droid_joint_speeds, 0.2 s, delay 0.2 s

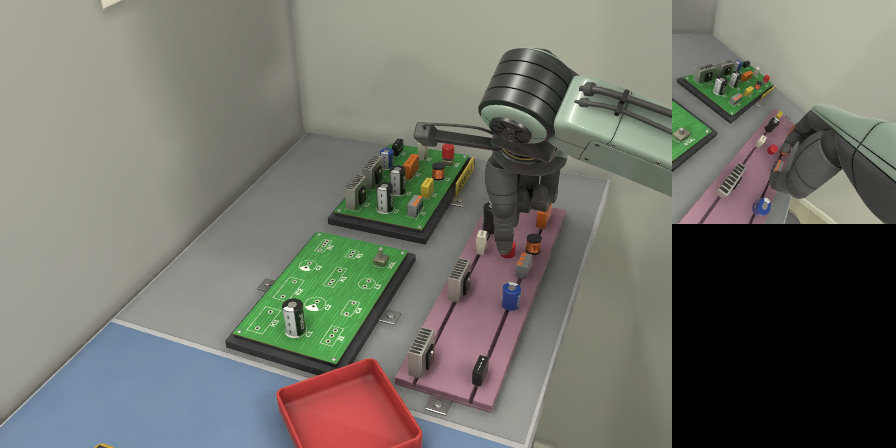R joints -6 -11 118 -37 -102 79, 414 -88 89, 1 1 -100, 13 -99 -1, 20, tips 19 29 149, 20 84 150, 8 52 90, -13 48 80. Torso joints 728. Base. Camera 217 639 603, 43 -71 -56, -87 -48 -7

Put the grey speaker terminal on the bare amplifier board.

[0.02, -0.01, -0.01, 0.00, -0.01, 0.06, 0.82, 0.000, 0.000, 0.000, 0.000, 0.000, 0.000, 0.000, 0.000, 0.000, 0.000, 0.000, 0.000, 0.000, 0.000, 0.000, 0.00]
